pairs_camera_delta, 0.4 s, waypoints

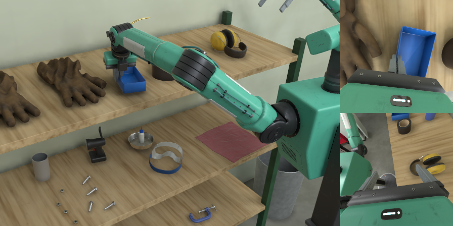R 431 -454 1706, -61 79 -5, -57 -38 73, 110. L -196 -134 1526, -17 64 75, 93 -14 33, 2. Camera 2085, 4 -86 -51

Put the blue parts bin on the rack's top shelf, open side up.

R: position x=+0 y=+0 z=+0 rotation rx=+0.0 ry=+0.0 rz=+0.1 | L: position x=+0 y=+9 z=+5 rotation rx=+0.3 ry=+0.6 rz=+0.0 grip=+1
